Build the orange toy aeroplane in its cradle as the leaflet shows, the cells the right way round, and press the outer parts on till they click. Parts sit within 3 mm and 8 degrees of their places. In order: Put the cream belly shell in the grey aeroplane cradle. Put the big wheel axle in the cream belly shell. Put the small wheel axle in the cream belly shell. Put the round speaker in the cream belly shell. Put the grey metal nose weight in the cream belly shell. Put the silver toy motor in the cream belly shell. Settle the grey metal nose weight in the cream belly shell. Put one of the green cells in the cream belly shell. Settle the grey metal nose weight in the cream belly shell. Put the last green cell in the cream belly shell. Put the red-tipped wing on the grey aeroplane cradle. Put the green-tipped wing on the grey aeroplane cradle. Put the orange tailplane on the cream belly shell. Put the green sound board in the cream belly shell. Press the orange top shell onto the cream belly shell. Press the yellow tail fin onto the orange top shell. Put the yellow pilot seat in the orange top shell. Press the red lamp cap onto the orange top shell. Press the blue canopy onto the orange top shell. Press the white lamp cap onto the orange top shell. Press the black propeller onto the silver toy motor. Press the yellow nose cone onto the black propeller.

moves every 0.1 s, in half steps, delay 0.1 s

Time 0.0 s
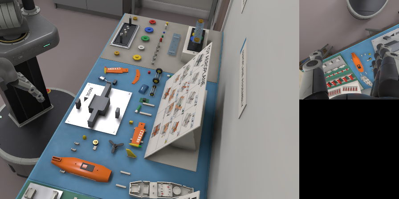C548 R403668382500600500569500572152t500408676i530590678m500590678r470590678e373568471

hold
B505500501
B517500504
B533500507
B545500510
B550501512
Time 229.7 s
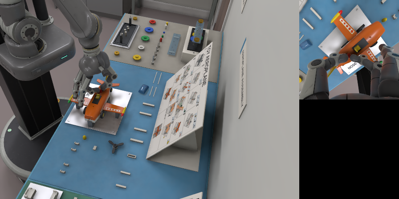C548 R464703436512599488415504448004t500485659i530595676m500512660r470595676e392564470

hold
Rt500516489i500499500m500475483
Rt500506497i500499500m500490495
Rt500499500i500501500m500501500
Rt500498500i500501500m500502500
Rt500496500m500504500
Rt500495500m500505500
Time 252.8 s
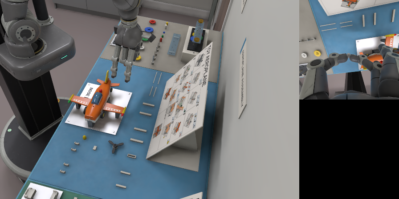C548 R492687463508600498465501406004t500484659i530594676m500511660r470595677e407566483

R443492434497426498500
R448494437498428499500
R454496439498432499500
R457498441499436497500
R460500445501440498500
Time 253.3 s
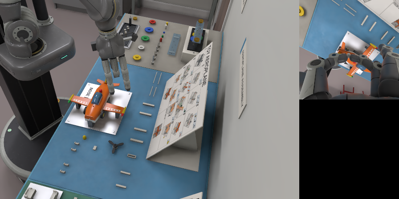C548 R477685445511599503532500405004t500484659i530594676m500511660r470595677e392564472

R461504446500442500500
R465508444500444500500
R468508446503446499500
R470512447503448499500
R473516446501450498500
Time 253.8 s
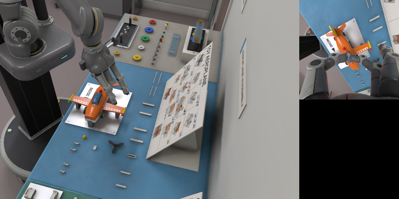C548 R467687430509599511577500436004t500484659i530594676m500511660r470595677e393564471

R474520445501452498500
R476530449500454500500
R482544455500458500500
R487548468500470500500
R494538484500486500500
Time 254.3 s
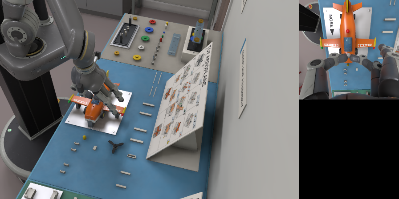C548 R461696417504599515596500474004t500484659i530594676m500511660r470595677e411567471

R498520496
hold
R500502500
hold
hold
R499500502499500502500
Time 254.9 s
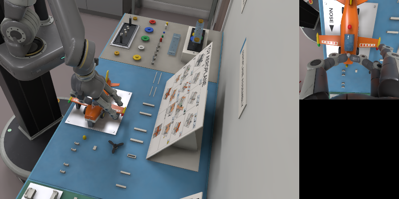C548 R460700416504599515597500477004t500484659i530594676m500511660r470595677e417569470

R499502502498500506500e516506508
R500504500500500507500
R503504499
R500504500
R499506502
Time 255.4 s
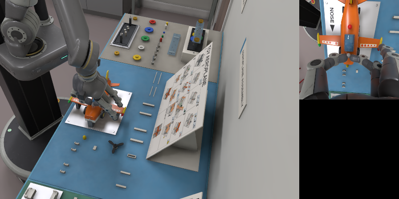C548 R460701416500599515597503477004t500484659i530594676m500511660r470595677e420570471

R500508500
R501508498
R500506500
R500502500
hold
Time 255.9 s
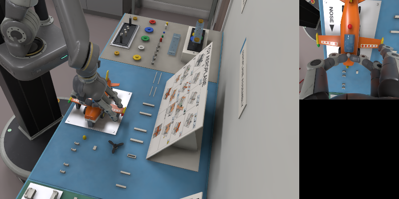C548 R460702416500599515597504477004t500484659i530594676m500511660r470595677e422571471

hold
R500504500t500510494i500502499m500485491r500502499
R500508500t500516490i500505498m500476483r500504498
R500510500t500520486i500503498m500470477r500503498
R500510500i500501500r500501499
R499510502t500521486i500498501m500469476r500498501
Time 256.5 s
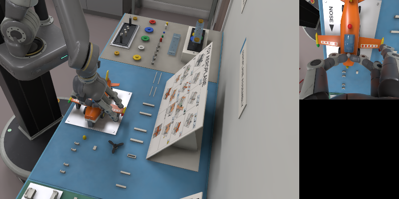C548 R460703416500599515597503477004t500484658i530597675m500512660r470597675e422571471

R500512500
Ri500498501
hold
R500508500
R500506500
R500504500
R500502500
hold
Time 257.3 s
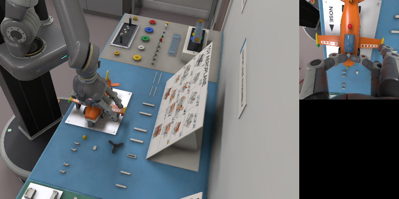C548 R460703416500599515597504477004t500484658i530595676m500511660r470595676e422571471

hold
R500500500
R500498500
R500496500
R500494500
R500494500
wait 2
